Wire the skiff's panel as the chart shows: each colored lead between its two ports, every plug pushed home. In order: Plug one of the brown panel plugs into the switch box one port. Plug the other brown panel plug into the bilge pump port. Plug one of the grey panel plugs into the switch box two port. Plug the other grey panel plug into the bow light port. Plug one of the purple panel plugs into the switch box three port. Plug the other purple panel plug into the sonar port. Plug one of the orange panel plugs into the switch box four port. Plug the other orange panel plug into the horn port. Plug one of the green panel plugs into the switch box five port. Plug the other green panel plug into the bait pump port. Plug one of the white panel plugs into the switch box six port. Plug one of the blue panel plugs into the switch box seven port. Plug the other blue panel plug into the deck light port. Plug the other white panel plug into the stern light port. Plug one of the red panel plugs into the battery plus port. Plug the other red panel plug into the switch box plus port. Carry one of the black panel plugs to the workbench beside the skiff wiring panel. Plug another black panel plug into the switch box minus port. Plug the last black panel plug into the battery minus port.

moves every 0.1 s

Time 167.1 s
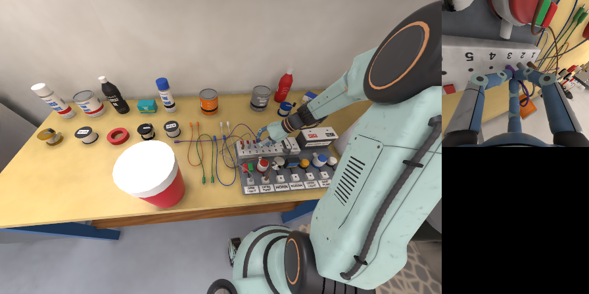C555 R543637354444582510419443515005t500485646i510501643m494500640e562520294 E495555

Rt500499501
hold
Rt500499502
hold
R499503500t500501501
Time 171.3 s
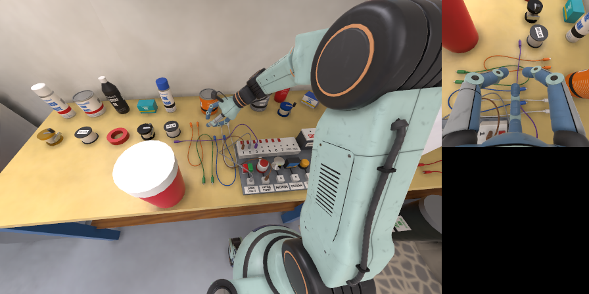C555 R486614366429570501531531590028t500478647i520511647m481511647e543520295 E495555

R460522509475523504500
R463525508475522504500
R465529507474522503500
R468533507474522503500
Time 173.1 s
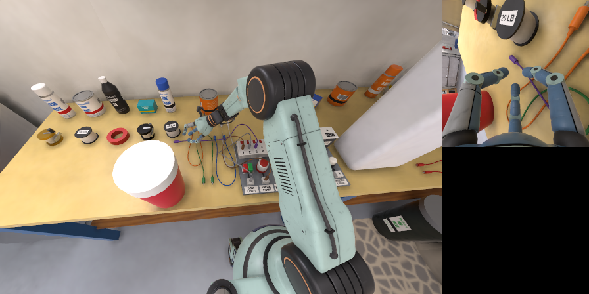C555 R457645372421561497561579503028t500478647i520511647m481511647e527544316 E495555

R483506500500498500500
R478508500500497500500
R477510500500497500500
R479512500500498500500
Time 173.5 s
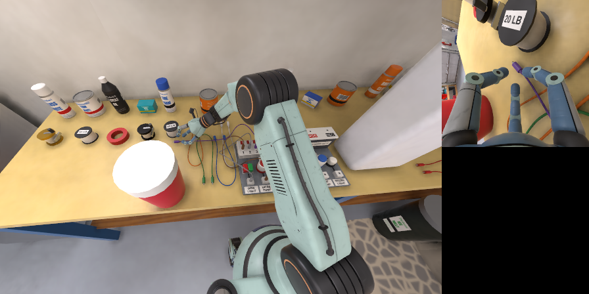C555 R448648371421562493561579506028t500478647i520511647m481511647e523549318 E495555

R485514500500499500500
R492516500
R497513500
R499509500
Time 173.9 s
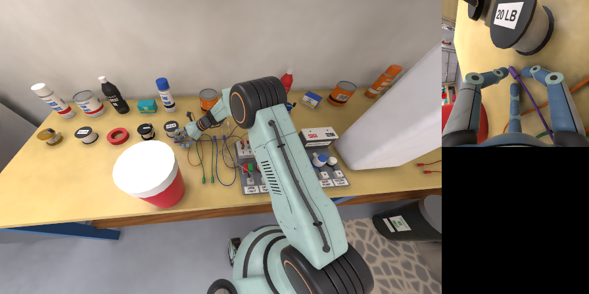C555 R445654372421561493561579506027t500478647i519509646m481509646e519554320 E495555

R500507500
R499507500i500503501m500503501
Ri500505502m500505502
R498505499
R498505499i501507502m499507502
Ri501508502m499508502
Rt500505500i490499501m510500501
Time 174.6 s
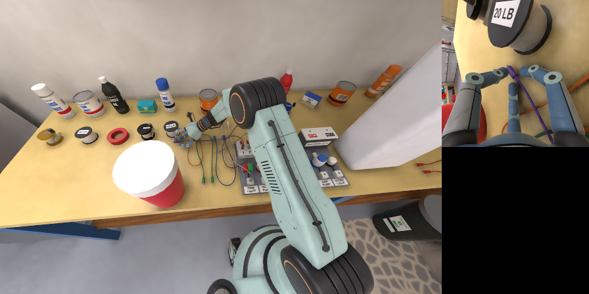C555 R445654372421561493561579506025t500478647i519506646m481506646e519555320 E495555

Ri485496495m516496495
hold
Ri494499497m507499497
Ri498503501m502503501
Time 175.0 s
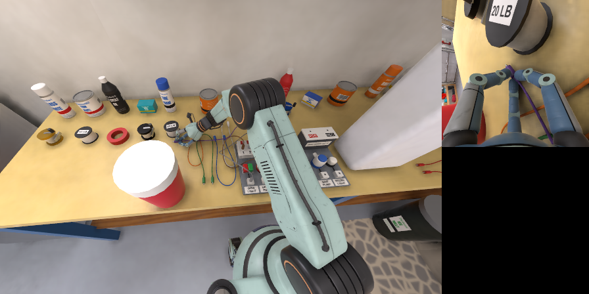C555 R445655372421562493561579506008t500483647i509501643m491501643e519555320 E495555

Ri496503500m504503500
Ri496502500
hold
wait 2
Rt500502500i484494490m516494490
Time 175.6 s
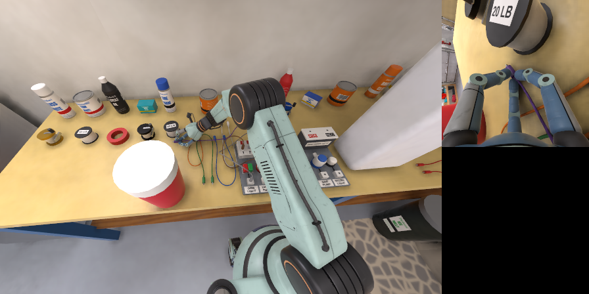C555 R445655372421561493561579506008t500483647i509502644m491502644e519555320 E495555

Ri483494489m516494489
hold
Rt500502499i484496490m516497490
Rt500504499m516497491
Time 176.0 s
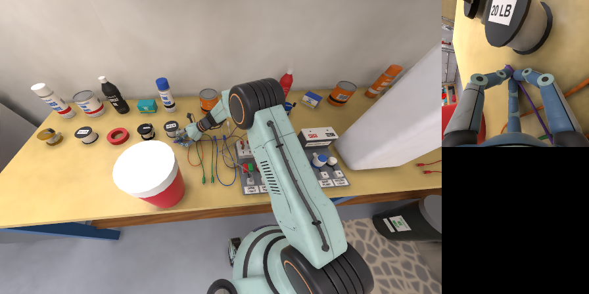C555 R445656372421561493561579506007t500483647i509500643m491500643e519555320 E495555

Rt500506498
Rt500507497
hold
hold
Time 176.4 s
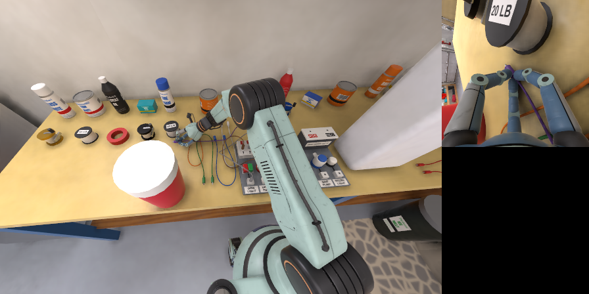C555 R445656372421561493561579506006t500484647i509500643m491500644e519555320 E495555

R500499500
R500497500
R500493500
R501489499501499500500
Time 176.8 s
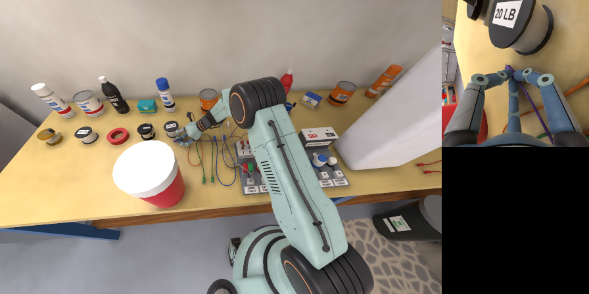C555 R445653371421562493561579506006t500485647i509501644m491501644e519554320 E495555

R505481498504497500500
R511473496507495500500
R521467491512492499500
R532463487517489498500
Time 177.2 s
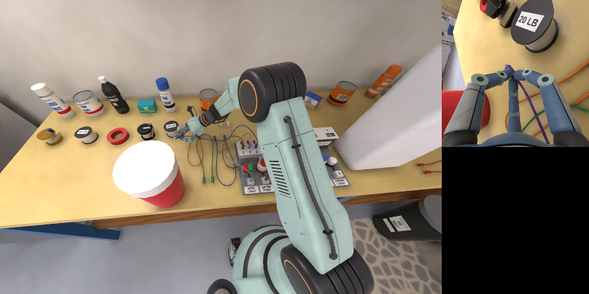C555 R452641369423563495561576523006t500485647i509501644m491501644e523544315 E495555

R542463483522485498500
R550466480524483497500
R553469479524482497500
R555471478524481496500
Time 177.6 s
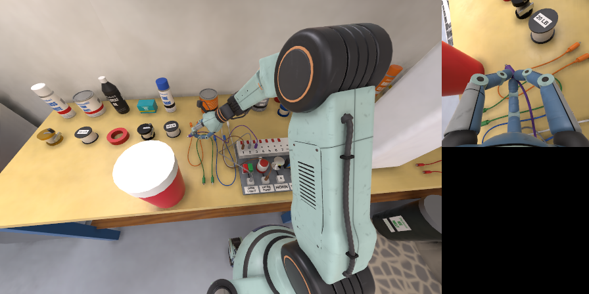C555 R473627360426567500553558562006t500485646i509501644m491501644e535526302 E495555

R556474477524481496500
R556477477523481495500
R558478476523481494500
R558480476523481494500
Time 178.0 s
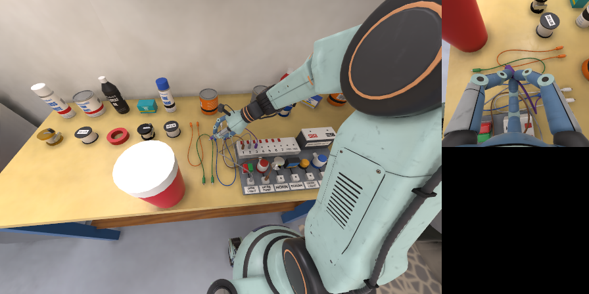C555 R498617350430571506535527590005t500485646i509501644m491501644e546514285 E495555

R558482477522480494500
R559483477522479494500
R559486476522479493500
R560488476522480492500
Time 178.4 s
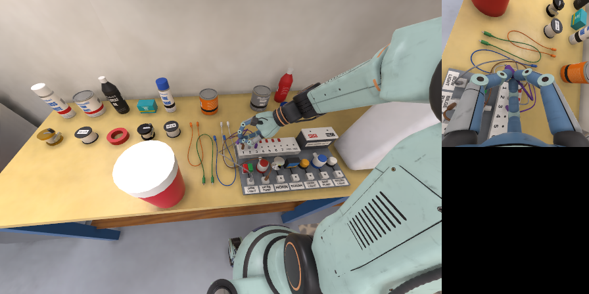C555 R524610340435575511507492599005t500485646i509501644m491501644e553507269 E495555

R561490476521479492500
R560493476520479492500
R560498476520479491500
R560503477520479491500
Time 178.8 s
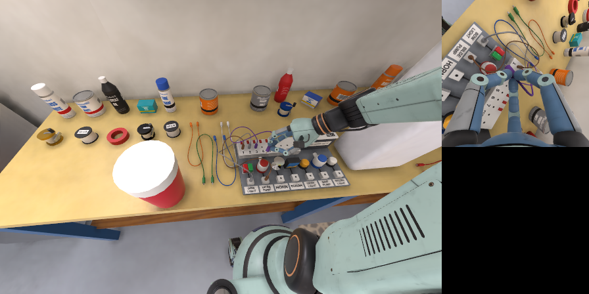C555 R550608329440578516475462589005t500485646i509501644m491501644e555505260 E495555

R559510477520478490500
R558517478519478490500
R552527480518478490500
R545537482518478489500
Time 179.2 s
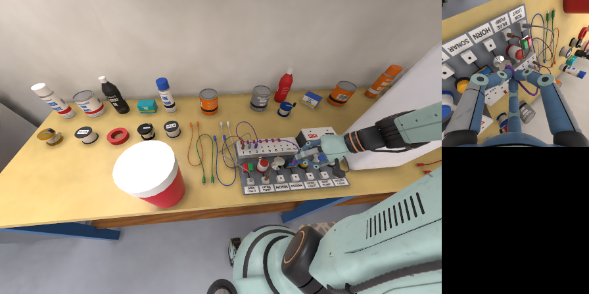C555 R574617320445581521444446562005t500485646i509501644m491501644e561506262 E495555

R533541487517480489500
R522541491514483491500
R513532495509488493500
R507521497506493495500
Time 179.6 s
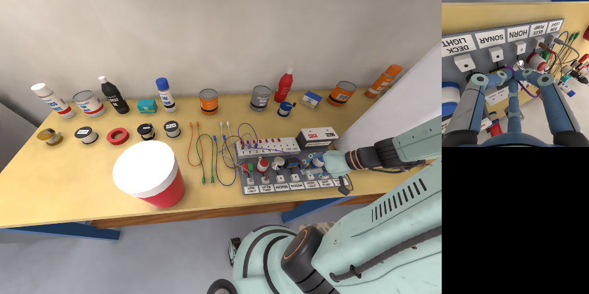C555 R582632317449582524426443537005t500485646i509501644m491501644e573510269 E495555

R502511499503497497500
hold
hold
hold
hold
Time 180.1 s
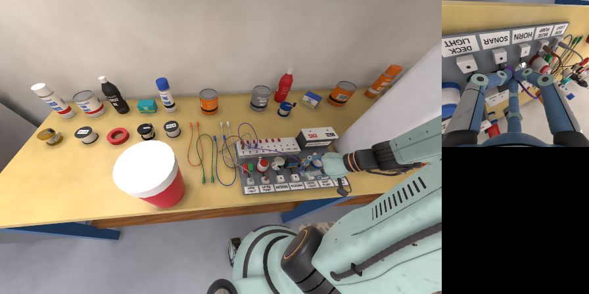C555 R583634317450583524425444535005t500485646i509501644m491501644e574511271 E495555

hold
hold
R502504498501500502500
R503509497502500504500
R504511497502500505500
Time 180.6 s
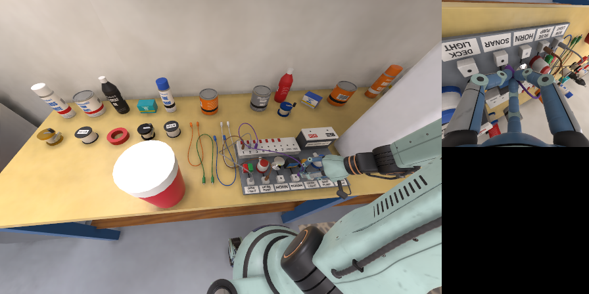C555 R583636316447581526427441534005t500485646i509501644m491501644e577512272 E495555

R503511497502500504500
R501508499
R499504501
R499502502500500500500
